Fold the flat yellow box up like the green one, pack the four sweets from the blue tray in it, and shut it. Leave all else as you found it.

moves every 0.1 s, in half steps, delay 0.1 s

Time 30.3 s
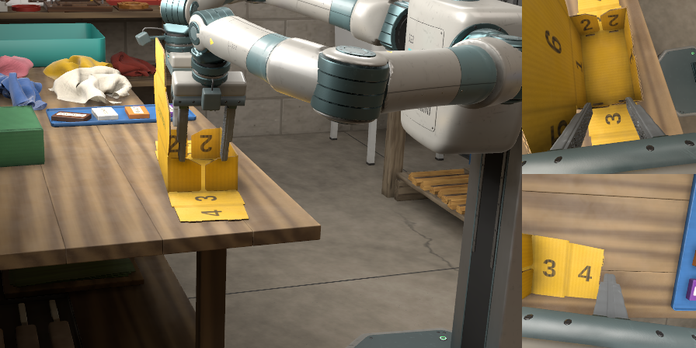C518 R460631735499600503479497598000e503553806 L479622642492595531598501521069e538566555

R507524494500502500500
R512546492
R515556491
R510544493
R507528490
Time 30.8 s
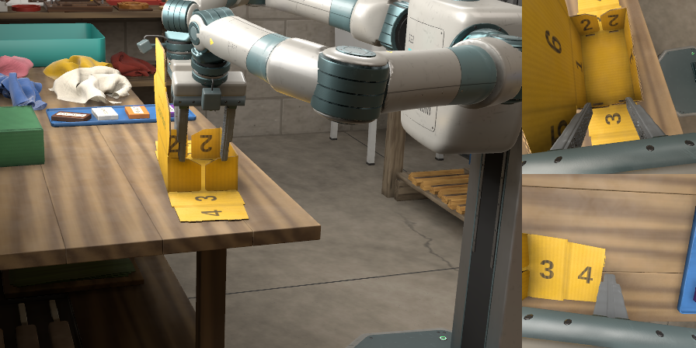C518 R461637735499600503480497598000e502557806 L479622642492595531598501521069e538566555

R504512486e491498485
R503502484e490494483
R503498484
R505492485
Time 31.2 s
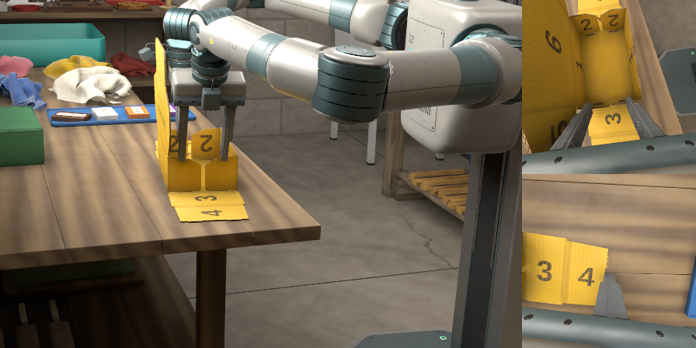C518 R462639734499600504480496598000e501556805 L479622642492595531598501521069e538566555

R505484485
R505474485494500499500
R504466482490500498500
R505464480482500496500
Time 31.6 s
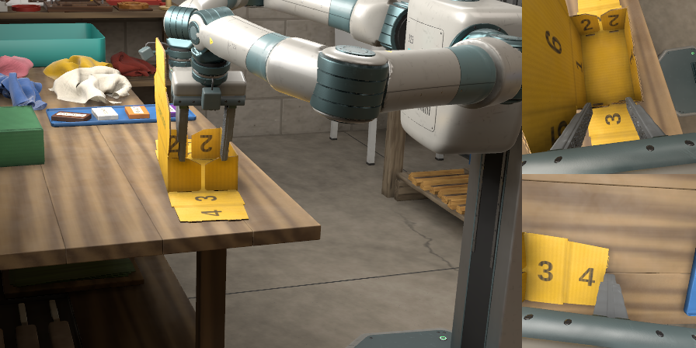C518 R462637733499600504480496598000e501555805 L479622642492595531598501521069e538566555

R504464477477500496500
R505464474469500495500
R505466469464500493500
R508474468458500492500
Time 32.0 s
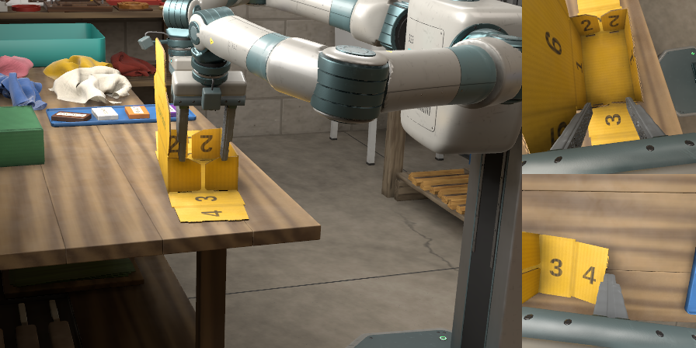C518 R462632731501600493481507598000e504556809 L479622642492595531598501521069e538566555

R507482466452500489500
R507490464448500490500
R510494458448500490500
R509496456449500490500e526544536
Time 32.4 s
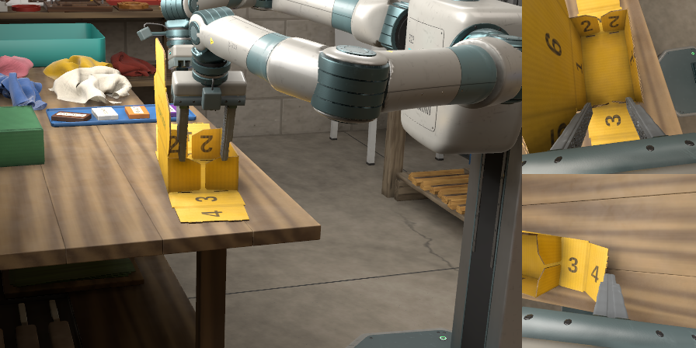C518 R463629727506595469481531593000e509562817 L480622642492595531598501521069e538566555

R509492456452500489500
R510488454456500491500
R510486449462500492522
R508486453469500495500
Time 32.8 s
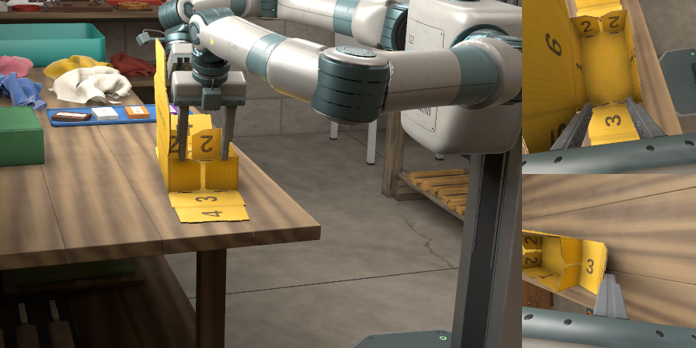C518 R464628720511584447483555582000e512568821 L480622642492595531598501521069e538566555

R508488458476500496540
R507490466482500496528
R506490472488500497526
R508486468496500500500
